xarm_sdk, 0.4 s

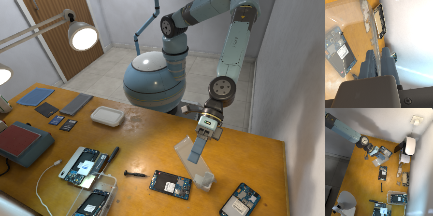R 518 -817 160, -16 -85 -51, 4 -52 85, 11. Camera 577 -1091 634, -34 64 -69, 92 39 -9
arm.set_servo_cartesian([518.0, -817.4, 159.7, 120.9, 6.6, -6.5])
arm.set_gripper_position(103)

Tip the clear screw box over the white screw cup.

arm.set_servo_cartesian([518.6, -815.6, 153.0, 119.2, 7.6, -6.7])
arm.set_gripper_position(71)
